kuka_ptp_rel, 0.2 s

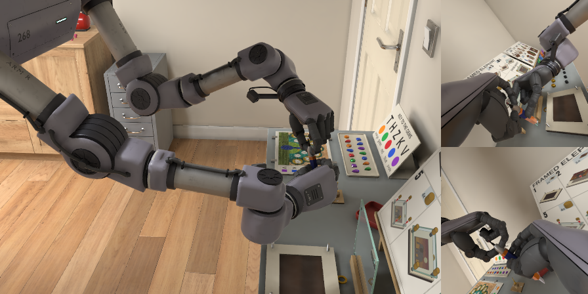R joints 39 -8 44 86 -57 -30, 638 72 193, -13 96 -26, 93 21 29, 8, tips 15 35 124, 21 59 125, 5 58 125, -12 43 56, -28 40 51. L joints 26 -9 91 31 -72 -44, 633 84 216, 29 -25 -92, -63 68 -38, 2, tips 14 -33 108, 22 -57 109, 5 -45 63, -12 -42 56, -28 -39 51. Torso joints 632. Base. Camera 705 -779 712, -27 83 -49, 96 29 -3

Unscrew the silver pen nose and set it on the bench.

R: PTP_REL {A1 0.05, A2 0.00, A3 -0.08, A4 0.03, A5 0.01, A6 -0.04}
R: GRIP(0.0)
L: PTP_REL {A1 1.08, A2 1.31, A3 -1.11, A4 3.66, A5 -1.78, A6 -4.62}
L: GRIP(3.3)
L: SET_thumb({thumb_x -1.5, thumb_y 4.6, thumb_z 1.5})
L: SET_index({index_x 0.0, index_y -4.5, index_z 1.9})
